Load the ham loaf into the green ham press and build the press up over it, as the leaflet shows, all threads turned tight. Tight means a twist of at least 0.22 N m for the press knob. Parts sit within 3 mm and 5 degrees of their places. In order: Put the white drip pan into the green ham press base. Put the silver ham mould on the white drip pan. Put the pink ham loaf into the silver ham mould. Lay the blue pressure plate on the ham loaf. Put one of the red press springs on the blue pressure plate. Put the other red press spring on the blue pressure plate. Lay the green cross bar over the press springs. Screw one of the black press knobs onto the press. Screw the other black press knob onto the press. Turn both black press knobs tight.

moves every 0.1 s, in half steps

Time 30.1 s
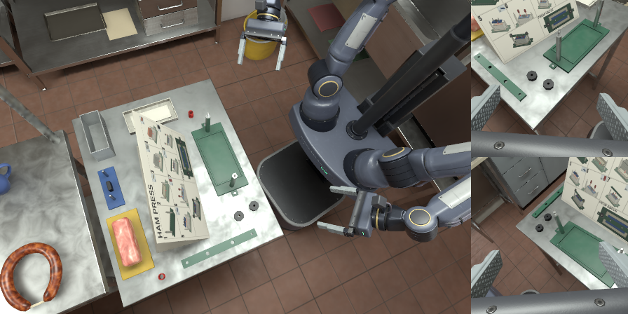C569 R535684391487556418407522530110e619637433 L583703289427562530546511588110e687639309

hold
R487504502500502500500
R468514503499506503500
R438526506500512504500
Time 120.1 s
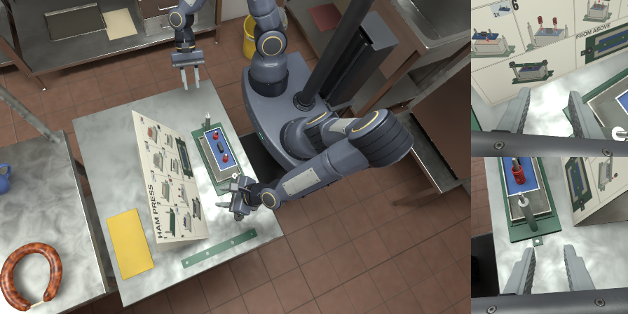C569 R482733403515577437403500477032e517626462 L509739300437576511517500599043e583625306

L509534384500446500500
L510540381500446500500e462522470
L508546386498448501500
L505550399497454499500
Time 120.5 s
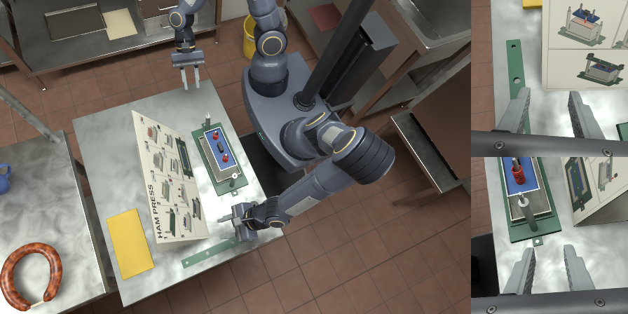C569 R482733403515577437403500477032e517626462 L511749275437577486478500598043e575630299

L503552413499462498500
L499546445498472501500
L495538473498482501500
L496520491498490501500
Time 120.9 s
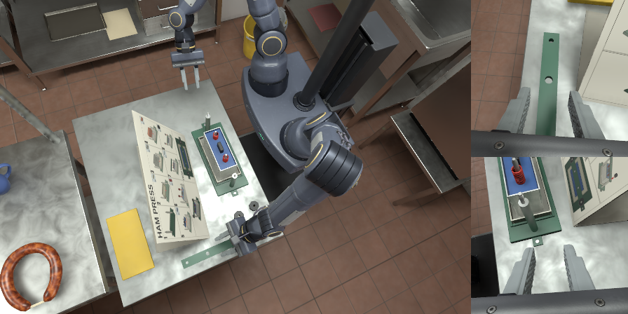C569 R482733403515577437403500477032e517626462 L510758264441577475461500592043e562638295

hold
hold
hold
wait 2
L499498503
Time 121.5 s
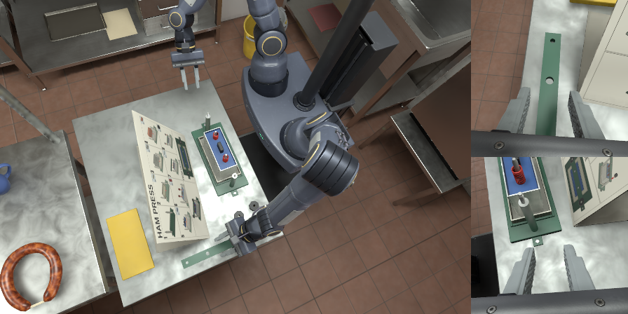C569 R482733403515577437403500477032e517626462 L510758264441577474460500592043e561638295

hold
hold
hold
L503520501
L503542501
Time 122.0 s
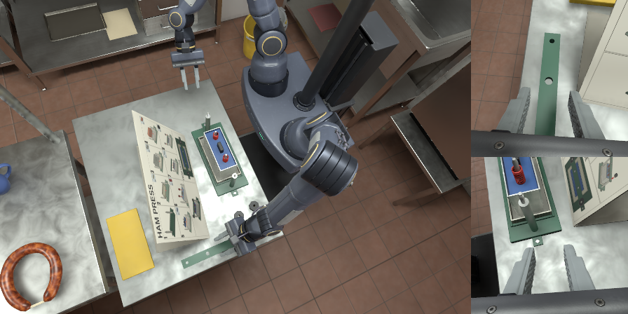C569 R482733403515577437403500477032e517626462 L510760265441577474460500592043e559639294

L503560501
L503564501
L504554500
L503534501
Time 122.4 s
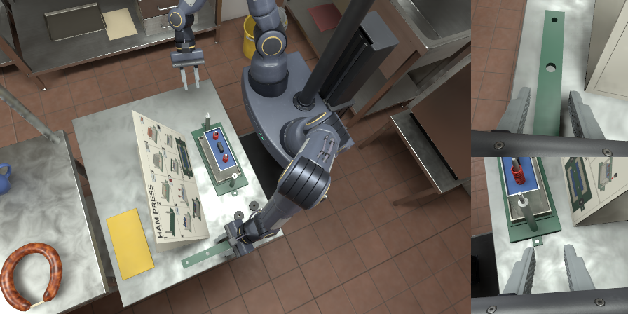C569 R482733403515577437403500477032e517626462 L510773265441577474460500592043e550650290

L501514502
L501504502
hold
L503498501500502500477
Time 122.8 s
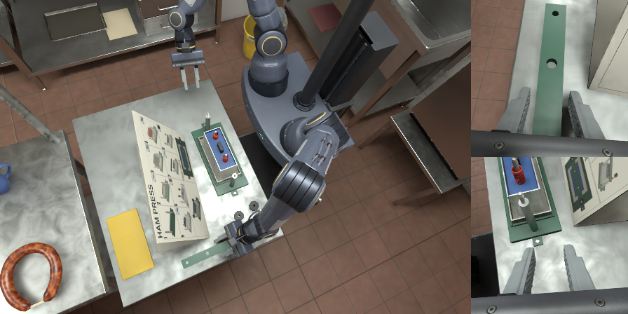C569 R482733403515577437403500477032e517626462 L510775265441577474460500592043e548652289

hold
hold
hold
hold
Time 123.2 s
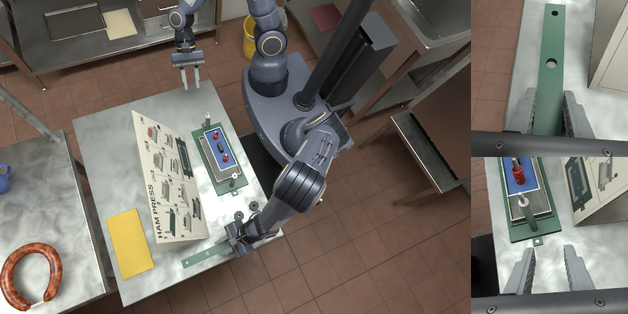C569 R482733403515577437403500477032e517626462 L510775265441577475461500592030e549652289

hold
hold
hold
L501482502
L501464502
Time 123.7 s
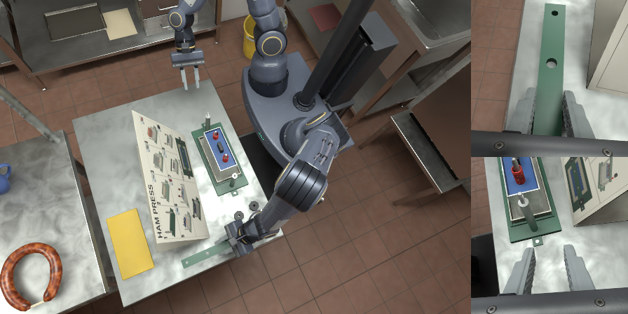C569 R482733402515577437403500477032e517626462 L510773265441577475461500592030e549651289

L506442504
L516428505
L545428504
L572438506
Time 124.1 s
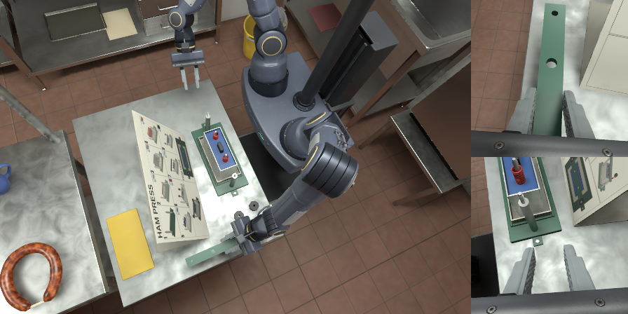C569 R482733403515577437403500477032e517626462 L517759266441577475461501592030e561639294

L582446526500502500500
L573450553500506500500
L550448582500524500500
L524446602501540502500
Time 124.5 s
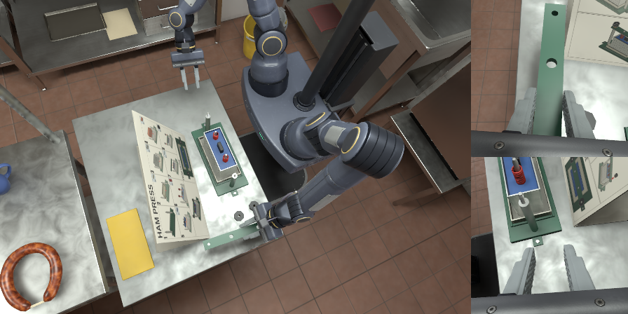C569 R482733403515577437403500477032e517626462 L530748279438577482473500596030e579628301

L501446609501552502500
L489448608500556500500
L482450607500560500500
L479454605500560500500
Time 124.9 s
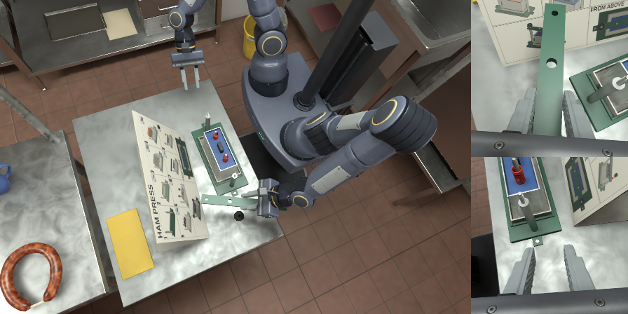C569 R482733403515577437403500477032e517626462 L527737301436577508513501599030e593622312

L476456604500560500500
L473458603500560500500
L472460599503560501500
L471462598503560501500
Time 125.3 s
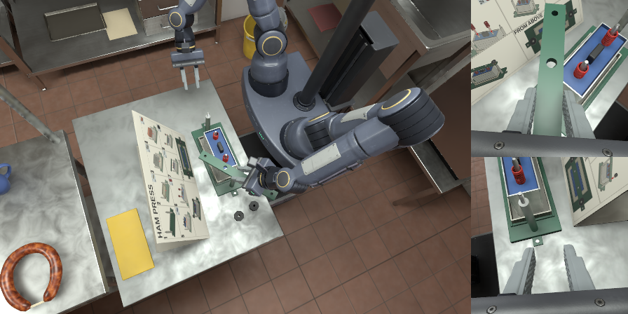C569 R482733403515577437403500477032e517626462 L521729323446577535555500584030e598621316

L468464601500560500500
L464468603500558500500
L462478602501554502500
L463492595501548502500
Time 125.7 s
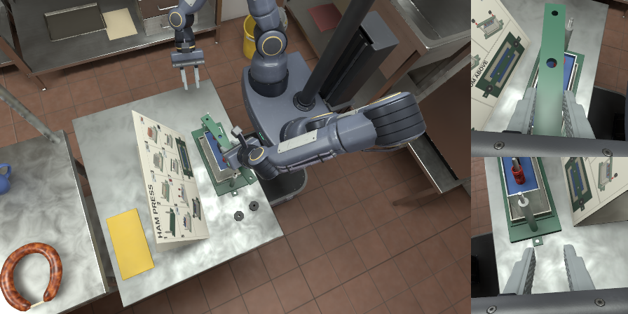C569 R482733403515577437403500477032e517626462 L513724345466577554584500554030e589621315

L471516572501538502500
L481538547503526501500
L491544522503512501500
L498540505
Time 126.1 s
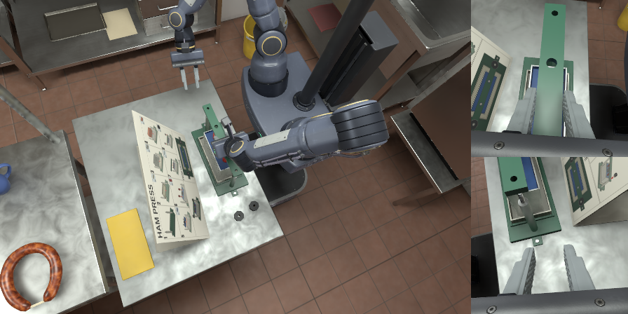C569 R482733403515577437403500477032e517626462 L509731353475576559592500539030e573624312

L502522499
hold
hold
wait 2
L504498498
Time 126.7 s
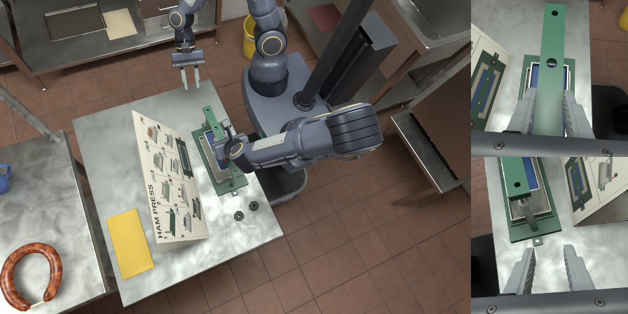C569 R482733403515577437403500477032e517626462 L509733353474576559592500539030e570625310

hold
hold
hold
L502502499
L503506501
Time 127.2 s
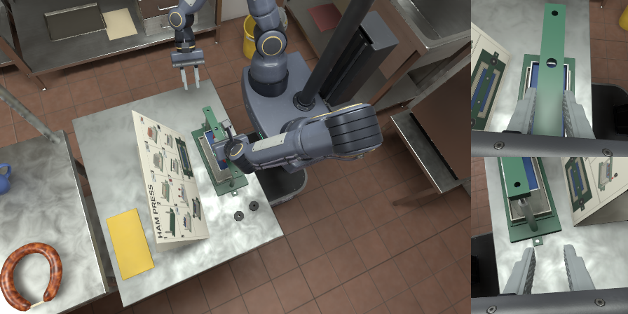C569 R482733403515577437403500477032e517626462 L509734353474576559592500540030e570626310

L501508502
L501510502500502500500
L501510502
L502508499
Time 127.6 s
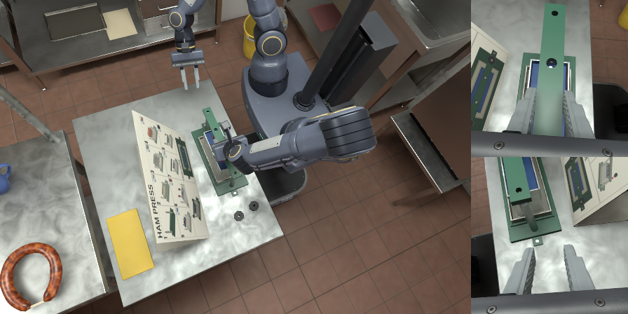C569 R482733403515577437403500477032e517626462 L509736353475577559592500539030e567627309

L503508501
L503510501
L502510499
L502510499
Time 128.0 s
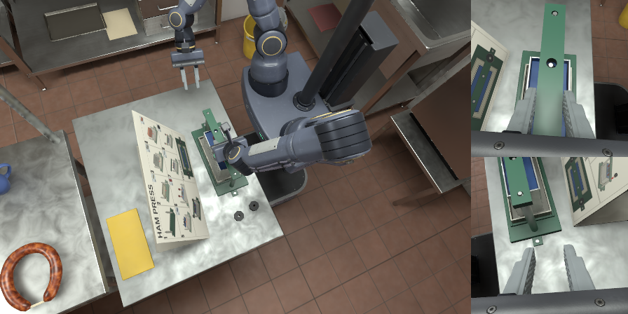C569 R482733403515577437403500477032e517626462 L509739353475576559592500539030e565628308

L502510499
L503510501
L503508501
L503508501
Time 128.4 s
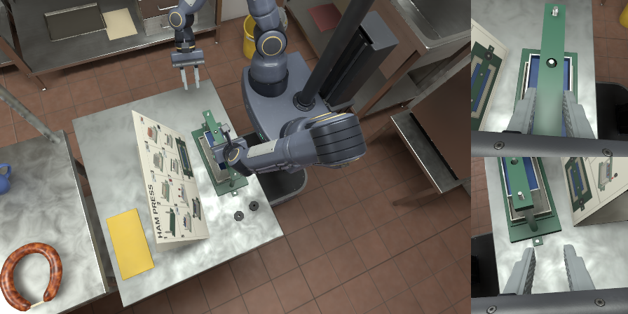C569 R482733403515577437403500477032e517626462 L509741353475576559592500539030e563629307

L502506499
L502502499
hold
L502498499
hold
hold
L503498501
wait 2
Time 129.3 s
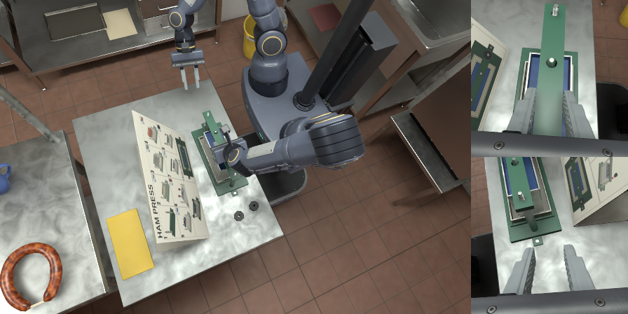C569 R482733403515577437403500477032e517626462 L509742353475576559592500539030e563630306

L503500501498500501515
hold
L503500501500500500500
hold
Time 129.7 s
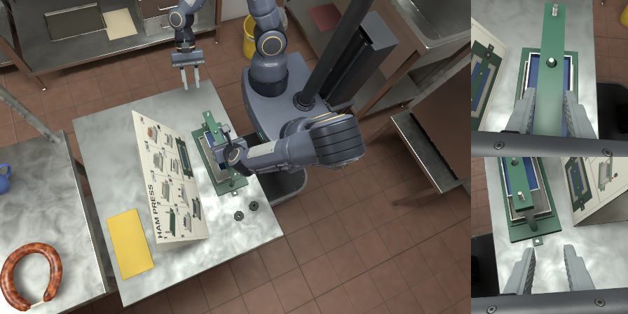C569 R482733403515577437403500477032e517626462 L509742353475577559592500539039e563630306

hold
hold
L502488499
L502470499
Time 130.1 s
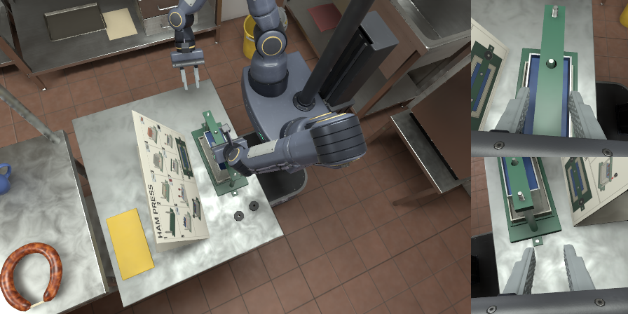C569 R482733403515577437403500477032e517626462 L509740353475577559592500539045e563629307

L503456492499496498500
L505446475494488496500
L512452449488478495516
L520466419484466490500
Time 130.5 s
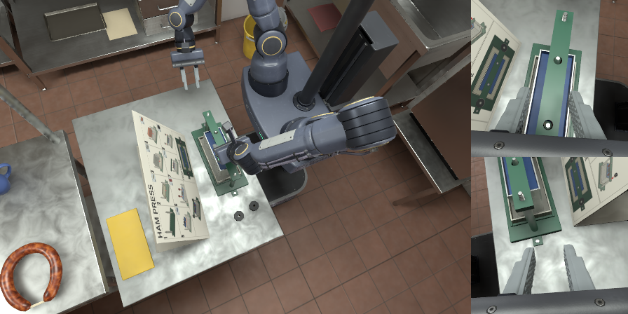C569 R482733403515576437403500477032e517626462 L511730345471581551587500550045e576623313

L525484398479458486500
L529498389478452482500
L531512393479450479500
L533524396479450477500
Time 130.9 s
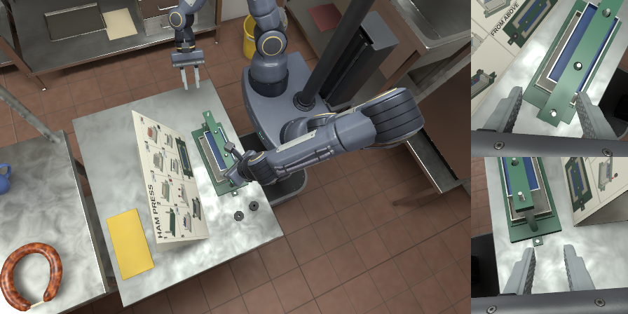C569 R482733403515577437403500477032e517626462 L517731322469591527564499577061e588620316

L534534398480448474500
L534546402482446473500
L534558411484448472500
L534572420487450471500
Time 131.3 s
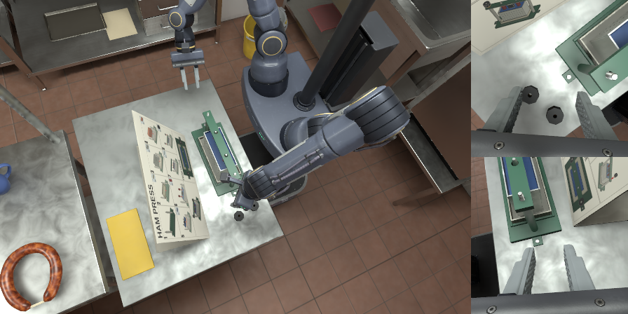C569 R482733403515577437403500477032e517626462 L524741302482598506530499595061e580621317

L529580436491452473500
L523586453495458476500
L519578470496466479500
L512558487497476486500
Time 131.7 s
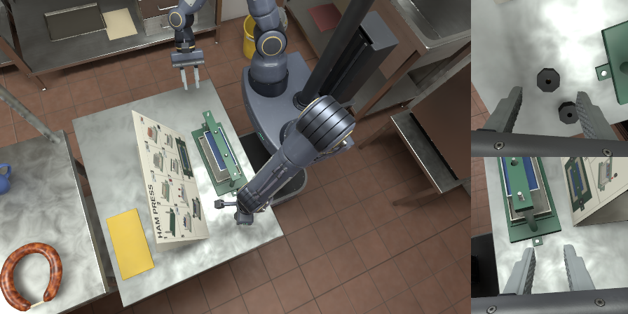C569 R482733403515577437403500477032e517626462 L528759293498600500501500600061e557628315

L505534497499488494500
L503514501499496498500
L503502501
hold
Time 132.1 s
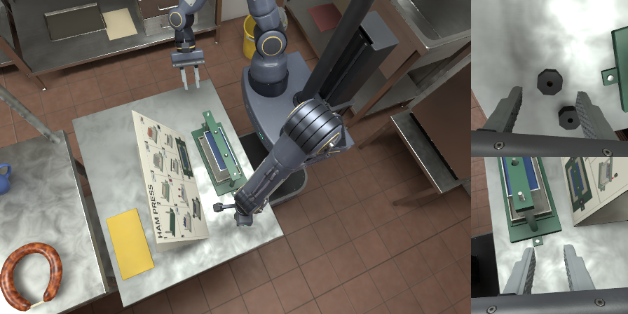C569 R482733403515577437403500477032e517626462 L528762293500600500498500600061e551631314

hold
L503518501
L503536501500500500487
L502548499
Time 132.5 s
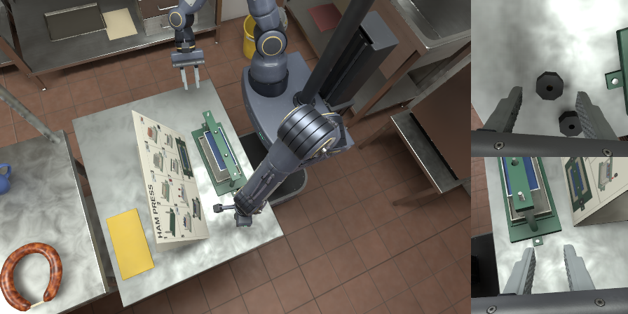C569 R482733403515577437403500477032e517626462 L529767293500600500498500600061e548634312

L500550500
L503542501
L503530501
L501514502
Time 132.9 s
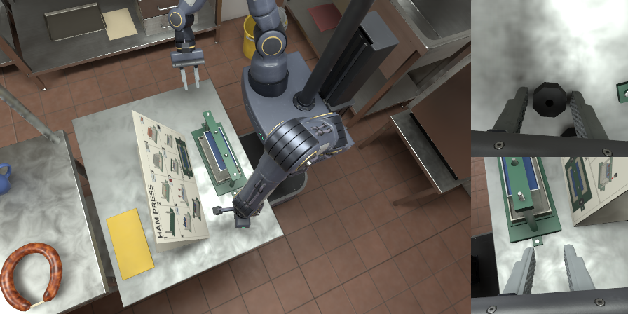C569 R482733403515577437403500477032e517626462 L529775293500600500498500600048e542641308

L500504500
hold
L503498501500500500481
L503498501
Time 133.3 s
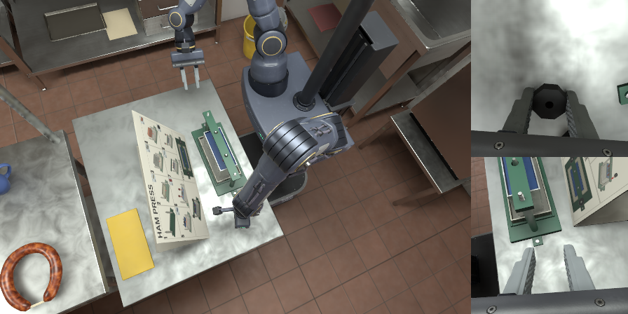C569 R482733403515577437403500477032e517626462 L528776293500600500498500600035e542641307

hold
hold
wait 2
R506482495503492501500 L502484499
R513466485504482503500 L502468499
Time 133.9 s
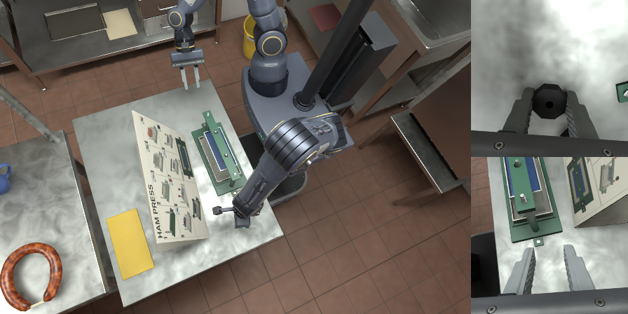C569 R483730402517577439404500473032e518626462 L528773293500600500498500600035e543640308

R521452465506468504500 L503450487500492500500
R527446446508458503500 L502440472500482500500e541464515
R532450430509450504500 L498430447500474500500
R536462419510444506500 L498424425500466500500
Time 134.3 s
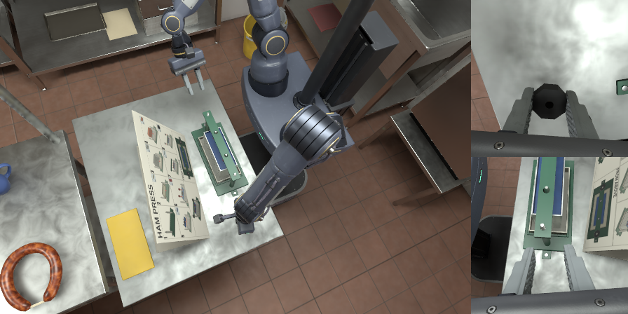C569 R488720389532582452418499443032e518624458 L528760285500600500483500599035e551633311

R538474416511440508500 L497426414500460500500
R540482415510438511528 L495432411500460500500
R541488417508438512500 L495434409500460500500
R541494421506438513500 L495436411500460500500
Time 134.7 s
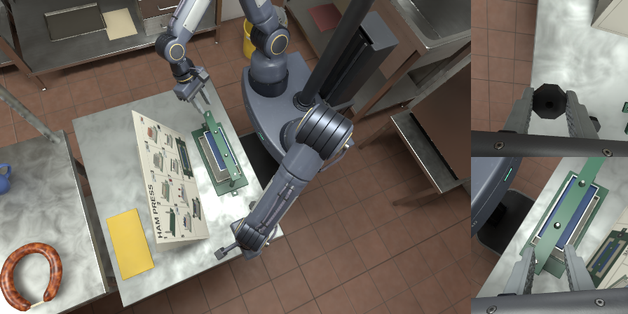C569 R497717371543587476452500412038e509627445 L527745265500600501454500589035e557630311

R542498423506436513500 L497442419500466500500
R545502424504436513500 L498448429500472500500
R544506427500436513500 L501462448498482501500
R544508427498434514500 L500472469498490501500
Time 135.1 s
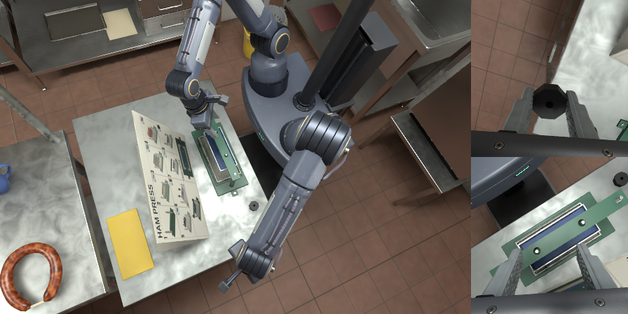C569 R506718354539592499499500400060e503631426 L527736251500600500439500579035e556631309

R546512426499432516500 L499484485
R547516425496432515500 L500494496500498500500
R548520427494432514500
R549524428494432514500
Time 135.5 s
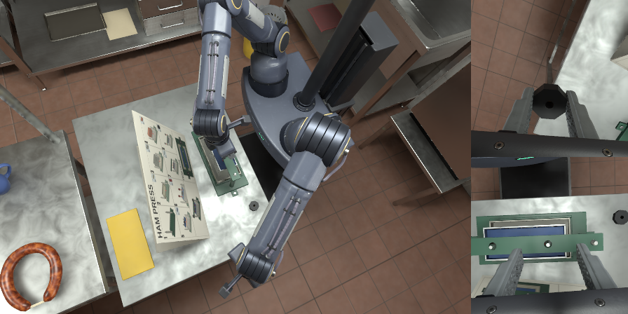C569 R516722338525596514548500412060e504637405 L526735250500600500437500578035e556632308

R547528429491434513500
R551532427488432513500e523538421
R554538428487432511500
R554546430487432509500
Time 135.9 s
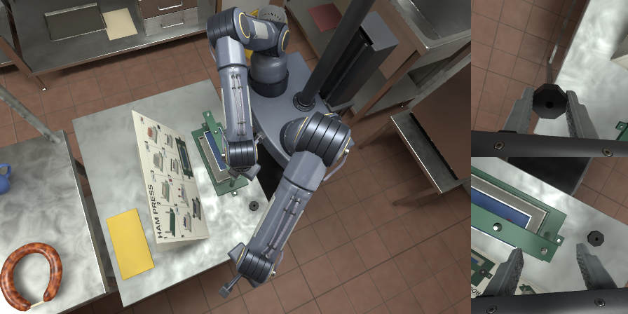C569 R527729322509598515585500447060e510645388 L526735250500600500437500578035e556632308

R554552435486436507500
R555562436485436505500
R553572444486438503500
R549582451485438501500
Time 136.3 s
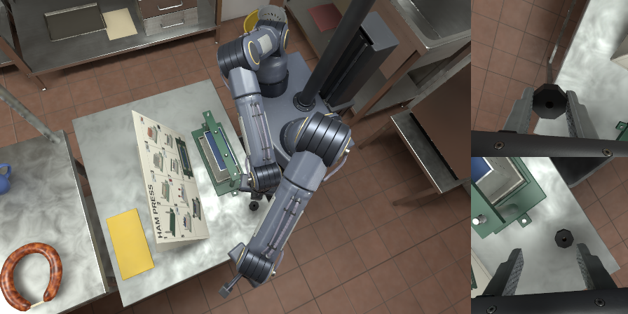C569 R538744308500600508600500493060e517655375 L526735250500600500437500578035e556632308

R536584464487446500500
R526580476488456499500
R514566488491472500500
R505546497495486498500e492530488
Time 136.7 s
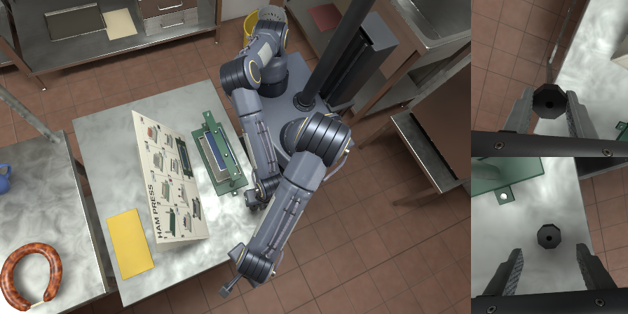C569 R543760303499600501598501521060e519664368 L526735250500600500437500578035e556632308

R501522502497494499500e490520494
R501506502
hold
R501498502
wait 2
R500498504
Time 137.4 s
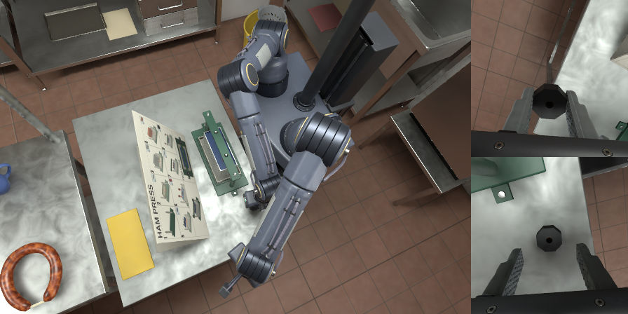C569 R543762303500600500597500523060e517666367 L526735250500600500437500578035e556632308

R500496504 L501496506
hold
hold
L501498502
hold
